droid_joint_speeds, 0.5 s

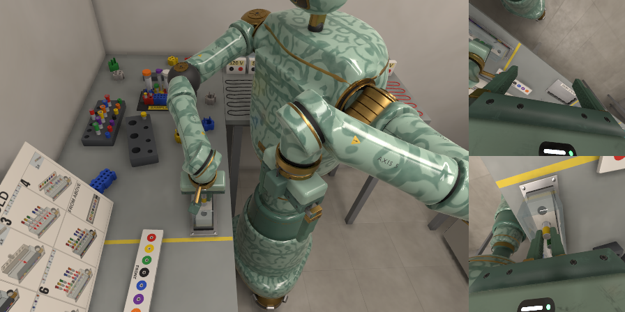R joints 84 -11 -94 68 -136 121 -25, 399 77 91, -11 -22 -97, 90 -44 0, 15. L joints 136 70 -108 119 158 -127 95, 355 330 327, 1 0 -100, 0 100 0, 110. Torso joints 401. Base. Camera 619 560 805, -38 -59 -72, -87 50 5

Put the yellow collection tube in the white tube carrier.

[0.00, -0.01, 0.00, -0.01, 0.00, 0.00, 0.00, 0.73, 0.00, 0.00, 0.00, 0.00, 0.00, 0.00, 0.00, 0.00, 0.000, 0.000, 0.000, 0.000]
